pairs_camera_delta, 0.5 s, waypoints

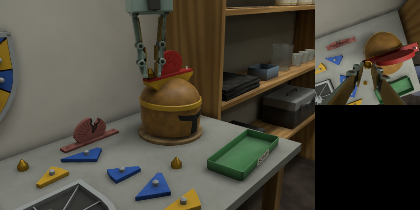R -20 -109 901, 3 95 32, 95 -13 29, 28. Camera 420, -3 -95 -32

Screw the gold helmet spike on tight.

position x=-8 y=+0 z=+1 rotation rx=+1.1 ry=+40.4 rz=+13.9 grip=-11
